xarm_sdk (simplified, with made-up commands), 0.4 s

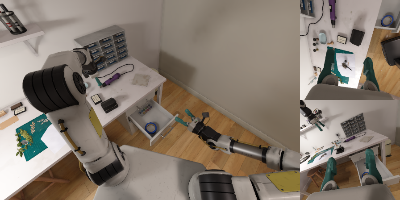R 382 -76 595, 58 81 -7, 80 -59 -12, 72. L 453 438 690, 28 19 -94, -60 -73 -32, 72. Camera 14 17 1171, 59 14 -80, 23 -97 0
right.set_servo_cartesian([382.2, -75.8, 594.5, -120.3, -81.9, -5.8])
right.set_gripper_position(850)
left.set_servo_cartesian([453.2, 438.4, 690.0, -161.0, -5.1, -41.5])
left.set_gripper_position(850)

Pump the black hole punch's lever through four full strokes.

right.set_servo_cartesian([398.5, -51.0, 600.6, -112.0, -68.9, -14.4])
right.set_gripper_position(434)
left.set_servo_cartesian([453.4, 438.1, 690.1, -161.0, -5.1, -41.5])
left.set_gripper_position(378)
